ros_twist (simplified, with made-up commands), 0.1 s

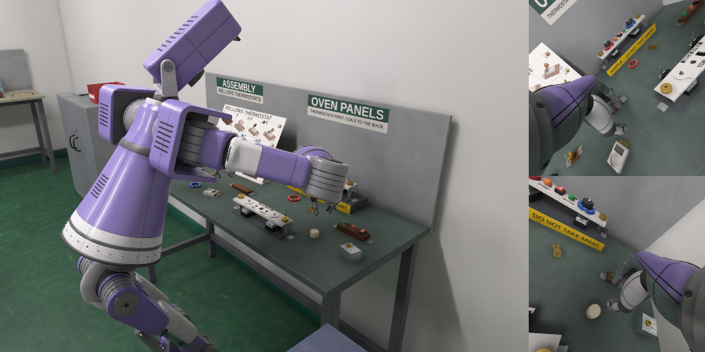R 503 -214 894, 0 0 -100, 97 -26 0, 32, tips 15 23 124, 23 70 125, 7 70 125, -10 41 66. L 413 228 911, 0 0 -100, -96 29 0, 32, tips 15 -23 124, 24 -70 125, 6 -70 125, -10 -40 65. Base. Camera -408 -996 1493, 60 71 -37, 77 -64 0

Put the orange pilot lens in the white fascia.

right_twist: {linear: {x: 0.173, y: -0.140, z: -0.004}, angular: {x: -0.03, y: 0.03, z: 0.58}}
right_gripper: {position: 0.032}
right_thumb: {thumb_x: 0.000, thumb_y: 0.000, thumb_z: 0.000}
right_index: {index_x: 0.000, index_y: 0.000, index_z: 0.000}
right_middle: {middle_x: 0.000, middle_y: 0.000, middle_z: 0.000}
right_ring: {ring_x: 0.000, ring_y: 0.000, ring_z: 0.000}
left_twist: {linear: {x: 0.013, y: 0.182, z: 0.027}, angular: {x: -0.01, y: 0.01, z: 0.06}}
left_gripper: {position: 0.032}
left_thumb: {thumb_x: 0.000, thumb_y: 0.000, thumb_z: 0.000}
left_index: {index_x: 0.000, index_y: 0.000, index_z: 0.000}
left_middle: {middle_x: 0.000, middle_y: 0.000, middle_z: 0.000}
left_ring: {ring_x: 0.000, ring_y: 0.000, ring_z: 0.000}
cmd_vel: {linear: {x: 0.000, y: 0.000}, angular: {z: 0.00}}
